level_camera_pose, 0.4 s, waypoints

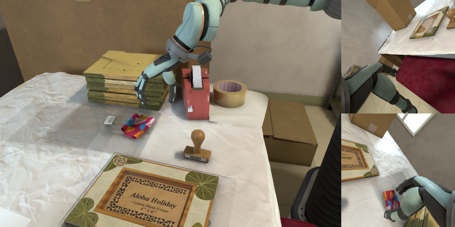R -37 308 559, -1 100 0, -100 -1 -8, 52, tips 13 7 105, 18 71 106, 4 71 105. L 396 292 369, 0 100 0, 60 0 80, 81, tips 13 10 103, 18 -89 104, 3 -89 105. Camera 418, -1 53 85, 100 2 0
R491577390499600500400499492052t500500500i500500500m500500500 L599573342500600500560500580081t500500500i500500500m500500500

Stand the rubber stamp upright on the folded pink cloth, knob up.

R515577368500600500414500449052t500502500i500499500m500499500
